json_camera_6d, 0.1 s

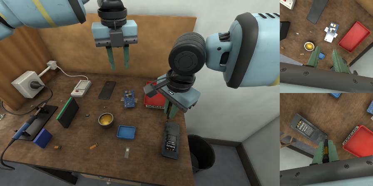R 100 63 406, -1 71 71, -60 -57 56, 12. L -65 -92 394, 0 71 70, 98 -15 16, 32. Base. Head 8 45. Camera 410, 0 -71 -71
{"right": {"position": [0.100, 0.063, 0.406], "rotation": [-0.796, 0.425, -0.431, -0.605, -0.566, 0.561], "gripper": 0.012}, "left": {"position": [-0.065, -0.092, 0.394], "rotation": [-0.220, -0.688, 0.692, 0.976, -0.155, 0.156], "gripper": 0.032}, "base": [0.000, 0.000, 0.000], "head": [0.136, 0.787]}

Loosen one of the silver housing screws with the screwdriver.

{"right": {"position": [0.101, 0.066, 0.409], "rotation": [-0.458, 0.626, -0.631, -0.889, -0.326, 0.322], "gripper": 0.000}, "left": {"position": [-0.065, -0.092, 0.395], "rotation": [-0.221, -0.687, 0.692, 0.975, -0.156, 0.156], "gripper": 0.032}, "base": [0.000, 0.000, 0.000], "head": [0.137, 0.787]}
